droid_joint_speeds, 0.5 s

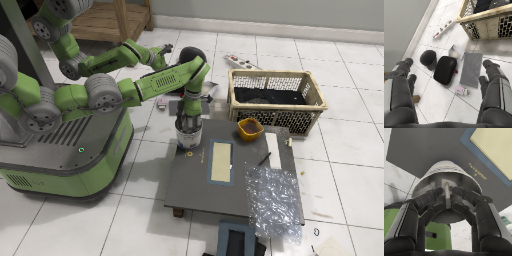R joints -33 16 62 19 46 -134 136, 493 53 229, -11 -15 -98, 60 -80 5, 15, tips 18 -15 146, 18 15 147, -18 16 146, -18 -15 147. L joints -12 -47 49 119 -13 -113 137, 384 331 337, 43 69 -57, 39 -72 -58, 126, tips 18 74 147, 18 -74 147, -18 -74 147, -18 74 147. Torso joints 57. Camera 594 -621 961, -8 68 -73, 99 14 1

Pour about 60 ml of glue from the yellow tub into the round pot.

[0.00, 0.07, 0.10, -0.11, 0.07, -0.11, 0.07, 0.87, 0.000, -0.003, 0.000, 0.000, 0.004, 0.000, 0.000, 0.004, 0.000, 0.000, -0.004, 0.000, 0.00, 0.00, 0.00, 0.00, 0.00, 0.00, 0.00, 0.00, 0.000, 0.000, 0.000, 0.000, 0.000, 0.000, 0.000, 0.000, 0.000, 0.000, 0.000, 0.000, 0.000]
